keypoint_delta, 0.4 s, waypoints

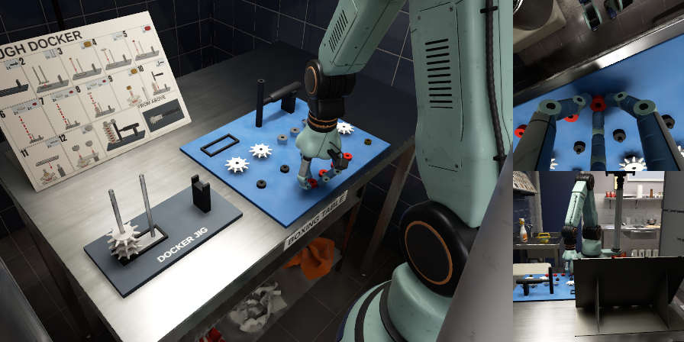R 151 573 653, 1 100 0, -99 1 15, 20, tips 0 -19 147, 16 9 146, -15 8 146. Base. Camera 598, 3 65 76, 100 -4 0

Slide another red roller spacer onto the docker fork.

R499487499484499502513499498t500504498i496498498m504499498 B500500500
